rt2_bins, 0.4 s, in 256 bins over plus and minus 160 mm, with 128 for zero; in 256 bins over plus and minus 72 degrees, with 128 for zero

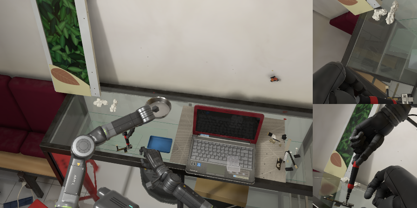R 498 61 46, 38 72 -57, 62 26 74, 6, tips 17 32 106, 18 62 107, 7 44 75, -10 40 66, -21 39 60. L 557 145 124, -27 15 -95, -47 -88 -1, 3, tips 15 -34 124, 16 -60 126, 7 -44 65, -10 -42 58, -22 -41 52. Camera -336 -265 1422, 64 18 -75, 21 -98 -5

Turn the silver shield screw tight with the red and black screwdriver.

0 128 128 128 128 128 128 239 128 128 128 128 128 128 128 128 128 128 128 128 128 128 128 130 131 131 128 128 128 255 128 128 128 128 128 128 128 128 128 128 128 128 128 128 128
